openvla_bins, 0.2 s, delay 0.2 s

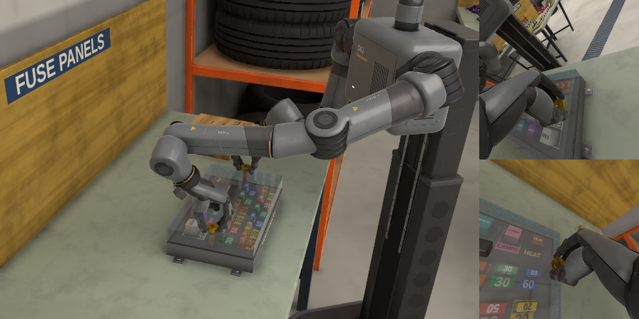R 18 22 1629, -6 89 46, -81 -31 50, 22, tips 18 27 124, 25 65 125, 6 66 124, -14 43 56. L -66 162 1343, -5 88 47, -94 12 -33, 22, tips 16 -27 123, 25 -64 124, 6 -67 125, -14 -43 57. Base. Camera 872, 5 -88 -46

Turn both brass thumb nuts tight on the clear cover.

128 128 128 126 128 129 74 128 127 127 128 130 128 128 129 128 128 128 128 128 128 128 128 128 128 74 128 130 128 128 126 128 128 126 128 128 128 128 128 128 128
